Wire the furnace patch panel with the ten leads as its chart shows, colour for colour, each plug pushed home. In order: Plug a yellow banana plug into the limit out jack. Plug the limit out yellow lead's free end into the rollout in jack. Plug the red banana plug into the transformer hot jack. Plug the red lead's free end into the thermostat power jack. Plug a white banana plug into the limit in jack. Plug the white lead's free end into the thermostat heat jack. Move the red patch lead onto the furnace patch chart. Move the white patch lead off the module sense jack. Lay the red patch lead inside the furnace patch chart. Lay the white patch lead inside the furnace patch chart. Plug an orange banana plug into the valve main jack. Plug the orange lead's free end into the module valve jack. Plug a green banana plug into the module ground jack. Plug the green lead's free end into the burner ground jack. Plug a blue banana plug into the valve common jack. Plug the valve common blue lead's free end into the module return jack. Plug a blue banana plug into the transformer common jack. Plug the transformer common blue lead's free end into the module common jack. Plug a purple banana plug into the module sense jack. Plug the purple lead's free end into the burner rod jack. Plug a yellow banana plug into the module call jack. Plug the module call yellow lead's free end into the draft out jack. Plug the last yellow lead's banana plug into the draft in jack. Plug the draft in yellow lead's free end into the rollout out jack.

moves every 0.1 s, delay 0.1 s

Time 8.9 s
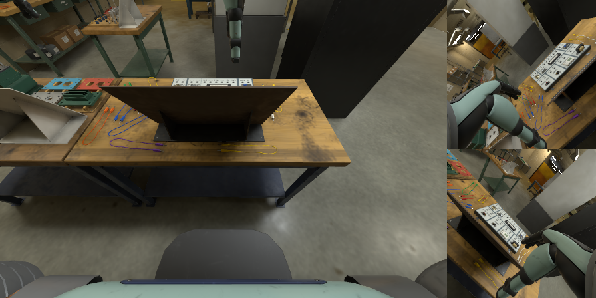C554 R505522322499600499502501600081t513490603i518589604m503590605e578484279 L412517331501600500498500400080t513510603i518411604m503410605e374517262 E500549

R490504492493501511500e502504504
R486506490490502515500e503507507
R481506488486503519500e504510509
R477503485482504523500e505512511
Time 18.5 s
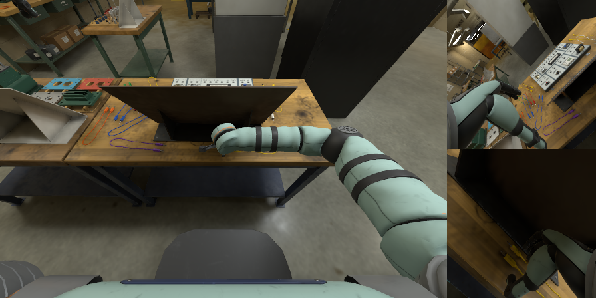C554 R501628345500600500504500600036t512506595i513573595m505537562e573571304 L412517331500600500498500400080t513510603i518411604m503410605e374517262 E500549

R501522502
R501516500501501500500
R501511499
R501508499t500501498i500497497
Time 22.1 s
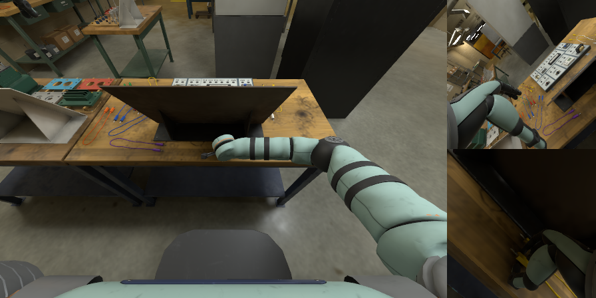C554 R501640347500600501504499600014t515521591i514557592m505537562e569578302 L412516331501600500498500400080t513510603i518411604m503410605e374517262 E500549

hold
Rt500499500
Ri499502501
Rt500500499
Ri500501501
Rt500501499
Rt500502500
hold
hold
Ri500500501
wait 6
Ri499500500
hold
hold
hold
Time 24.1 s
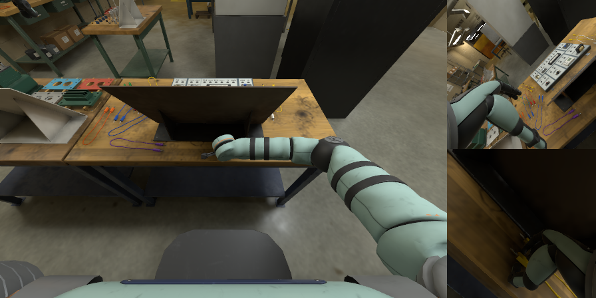C554 R501641347500600501504499600011t515523591i514556591m505537562e569578302 L412516331501600500498500400080t513510603i518411604m503410605e374517262 E500549

hold
hold
hold
Ri500499501
hold
hold
Ri500499500
hold
hold
hold
hold
Rt499499500
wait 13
Ri499500501
hold
hold
Rt500498500i499503501
Ri499504501
Rt500498500
Ri499504501
R501499499t501505500i501496501
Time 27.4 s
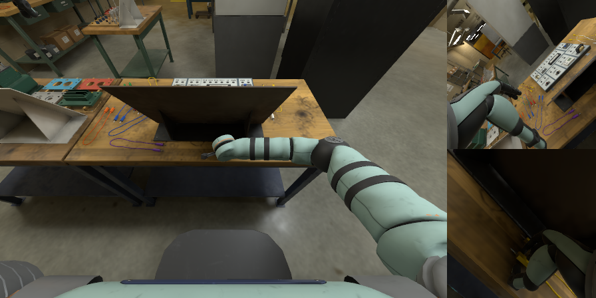C554 R501641347500600501504499600014t514520591i514558591m505537562e569578302 L412516331501600500498500400080t513510603i518411604m503410605e374517262 E500549

R501497499i501495500
R501493499
R501487498i500494500
R501482495t499492500i499508500
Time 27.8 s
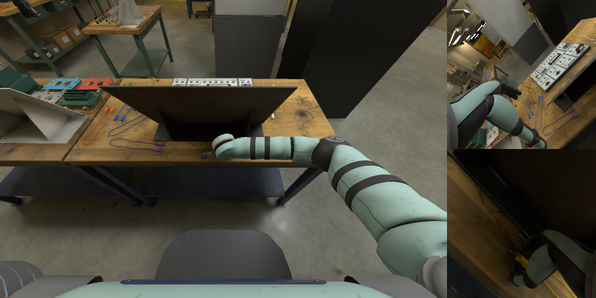C554 R501639347500600501504499600008t515525591i515553592m505537562e570578302 L412517331501600500498500400080t513510603i518411604m503410605e374517262 E500549

R501477491t498486501i498515500
R501473486t498484503i498520503
R501470482t499487503e506486504
R501469481
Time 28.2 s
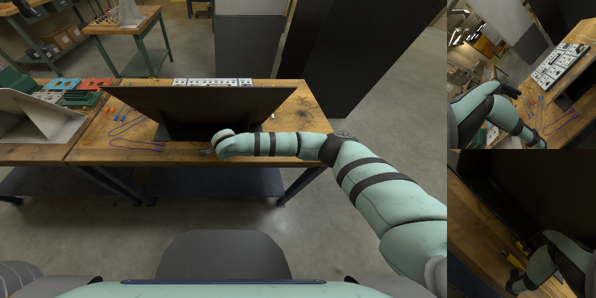C554 R501628342500600501504499600029t513512593i513569594m505537562e572574303 L412516331501600500498500400080t513510603i518411604m503410605e374517262 E500549

R500471480499500500500
R500477484
R501484489
R501491494
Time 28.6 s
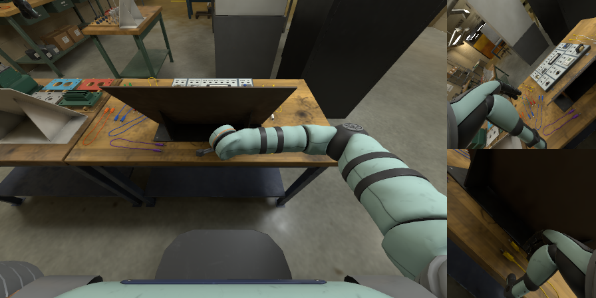C554 R500618335500600501504499600036t513506594i513573595m505537562e574569305 L412517331501600500498500400080t513510603i518411604m503410605e374517262 E500549

R501496497
hold
hold
R501506505500499500500
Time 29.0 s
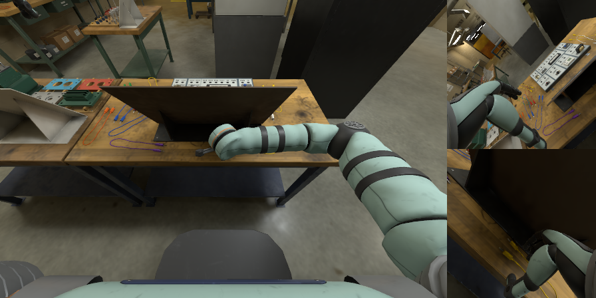C554 R500616334500600500504500600036t513506594i513573595m505537562e574568305 L412517331501600500498500400080t513510603i518411604m503410605e374517262 E500549

R501516510500497500500
R501524515500495500500
R502529518500495501500
R502528515501496501500
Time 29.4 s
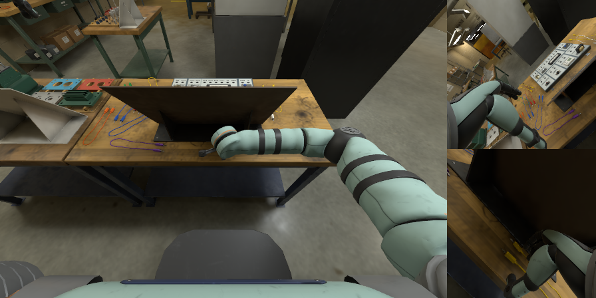C554 R501625340501600500499500600036t513506594i513573595m505537562e574571304 L412517331500600500498500400080t513510603i518411604m503410605e374517262 E500549

R501524509501497501500
R500519504
R501515500e497505499
R501511499
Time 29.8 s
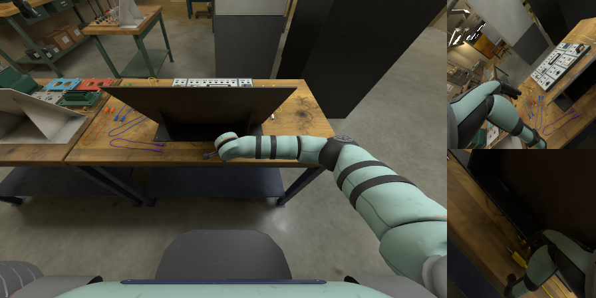C554 R501636344500600500496500600036t513506594i513573595m505537562e573577302 L412517331500600500498500400080t513510603i518411604m503410605e374517261 E500549

R501507499t500502498i500497497
R501504499t500501500i500498500
R501502499t500504500i501496500m500500499
R501501499t500504498i500496498m500500501
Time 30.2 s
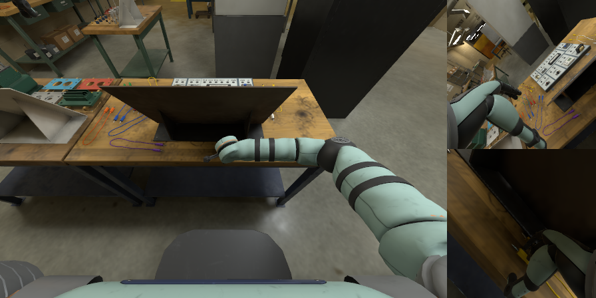C554 R501639344500600500496500600034t513507593i513571594m505537562e573578302 L412516331500600500498500400080t513510603i518411604m503410605e374517262 E500549

R501501499t500502499i500499499m500500501
R501501499t500503499i500498499m500500499
Rt500502499i500499499m500500499
R501499501t501508498i501493498
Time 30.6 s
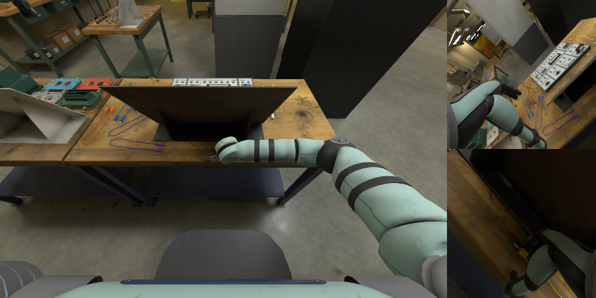C554 R501640344500600500496500600029t513511592i513568593m505537562e573578301 L412516331501600500498500400080t513510603i518411604m503410605e374517262 E500549

R501499503t500500499i500501500
R500498504t500505498i501495498m500500498
R500498504t500499500i500498500m500500501
R501499504t501506500i501495500
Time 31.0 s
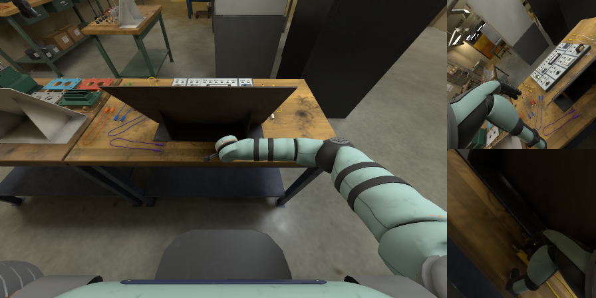C554 R501640346500600500496500600022t513515590i514564591m505537561e572578301 L412517331500600500498500400080t513510603i518411604m503410605e374517262 E500549

R501499503t500502500i500496500
R500500501t500503500i500495500
R500501500i500496500
Rt500503500
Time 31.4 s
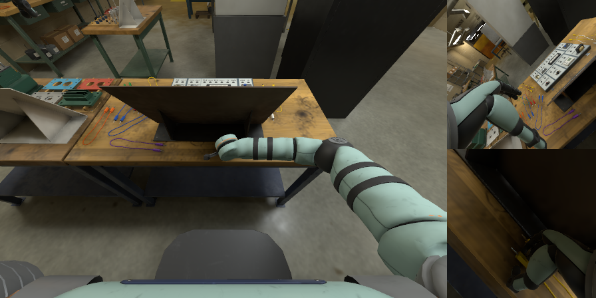C554 R501641347500600500496500600017t513518591i514558591m505537562e572578302 L412516331500600500498500400080t513510603i518411604m503410605e374517262 E500549

Rt501503500
Rt501500500
Rt500502499i500497499m500500499
Rt500504498i501494498m500500497
Rt500506498i501493498
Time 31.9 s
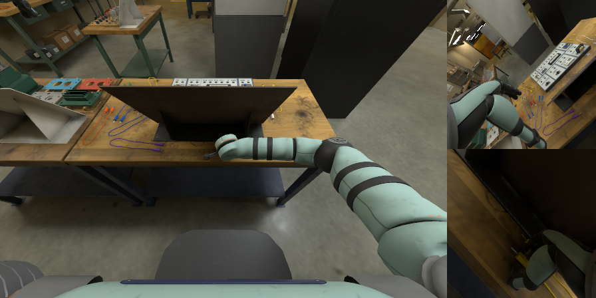C554 R500641347500600500496500600013t514521590i514556591m505537562e571578302 L412517331501600500498500400080t513510603i518411604m503410605e374517262 E500549

R501498499t501506499i501494499m500500497
Ri501495499m500500497
Rt501504499
Rt500504499i500496499m500500497
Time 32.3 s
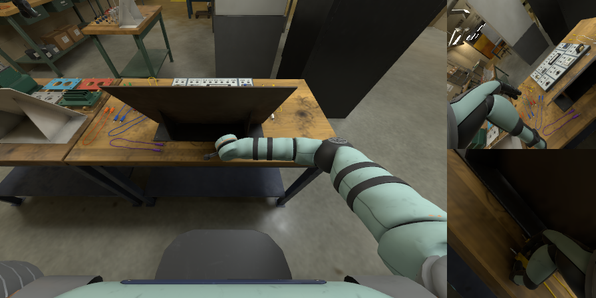C554 R501641347500600500496500600004t515526589i516550590m505537558e571578302 L412516331501600500498500400080t513510603i518411604m503410605e374517262 E500549

Rt500505498i500496499
Ri500495499m500500497
Rt501505499i501495499
Rt501505498i501494498m500500498
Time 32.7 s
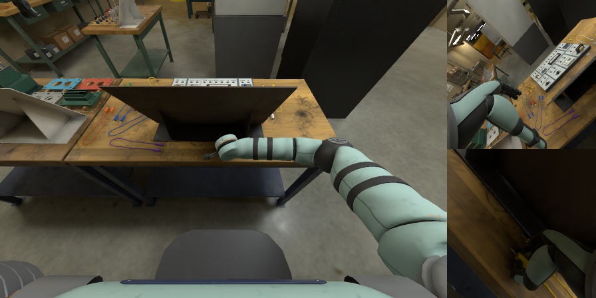C554 R501641347500600500496500600003t515527589i515549590m505537555e571578302 L412516331501600500498500400080t513510603i518411604m503410605e374517262 E500549

Rt501506498m500501498
hold
R501498499
R501497499
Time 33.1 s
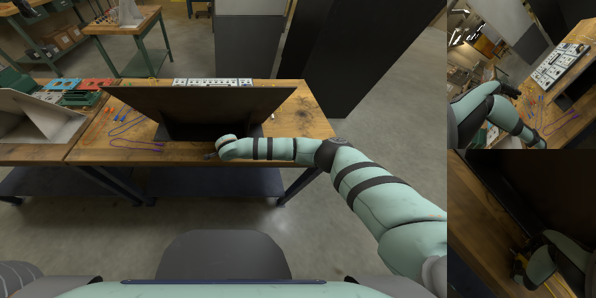C554 R501641347500600500496500600003t515527590i516548590m505538553e571578302 L412517331500600500498500400080t513510603i518411604m503410605e374517262 E500549

R501494499
R501490498
R501486495
R501482493
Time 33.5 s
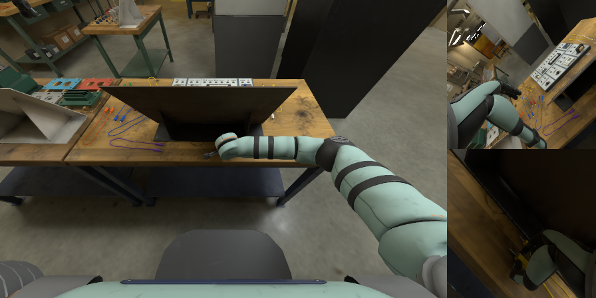C554 R501638347499600500496500600003t515527590i516548590m505538553e572577302 L412517331501600500498500400080t513510603i518411604m503410605e374517262 E500549

R501477490
R500472485e504486505
R501467480
R501463477499500499500
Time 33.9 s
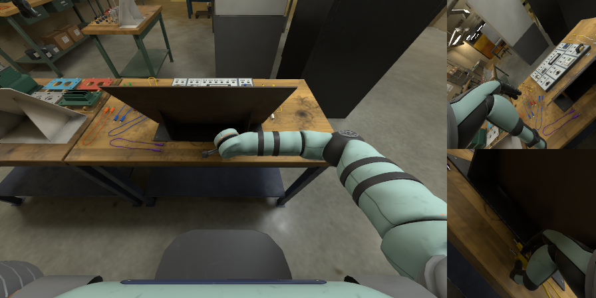C554 R500627341499600501496499600003t515527590i516548590m505538553e574573303 L412517331501600500498500400080t513510603i518411604m503410605e374517262 E500549

R501460477
R500458478t500507497
R500457480
R501455483
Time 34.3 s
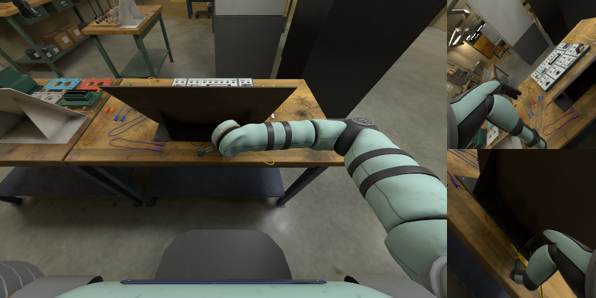C554 R500610332500600500496500600003t515527590i516548590m505538553e577565306 L412517331501600500498500400080t513510603i518411604m503410605e374517262 E500549

R501453485
R501453486
R500453487
R501453487500501500500
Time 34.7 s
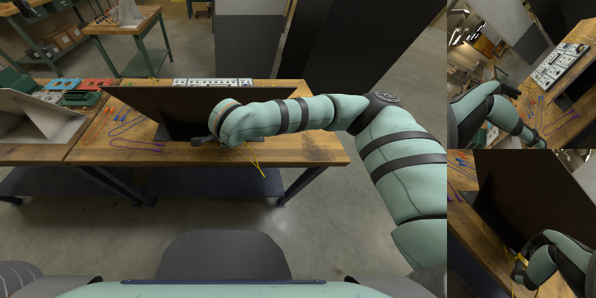C554 R500590326500600500496500600003t514527590i516548590m505538553e576550308 L412517331501600500498500400080t513510603i518411604m503410605e374517262 E500549

R504453488
R507453490
R512454493499501499500e509467493
R516455496e512469490
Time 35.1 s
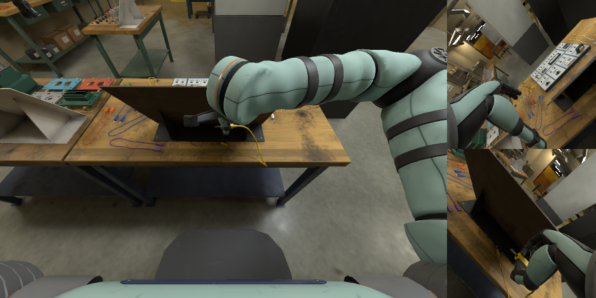C554 R502570321500600501497499600003t514527590i516548590m505538553e577532307 L412517331501600500498500400080t513510603i518411604m503410605e374517262 E500549

R519456498499501500500e516472487
R520455499e517474486
R521456499500501500500e517476485
R521456499e515477484
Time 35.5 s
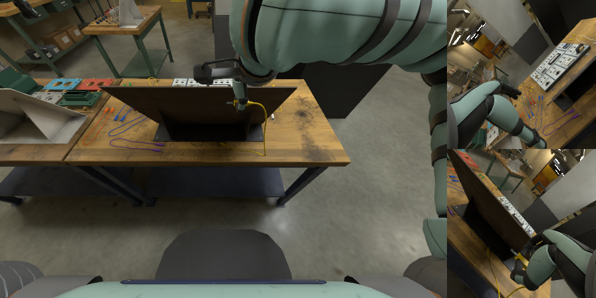C554 R510551321500600500498500600003t514527590i516548590m505538553e584519302 L412517331501600500498500400080t513510603i518411604m503410605e374517262 E500549

R521457499500501499500e516480484
R522457499e514482484
R522456499500501500500e513482483
R521456499500502500500e509482484
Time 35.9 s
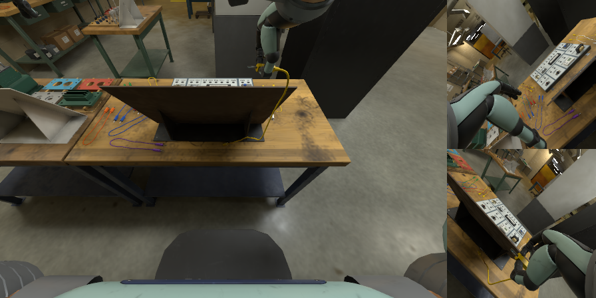C554 R519531321500600500499500600003t514527590i516548590m505538553e591509294 L412517331501600500498500400080t513510603i518411604m503410605e374517262 E500549

R521457499
R521458499
R519462499500501500500
R516467499
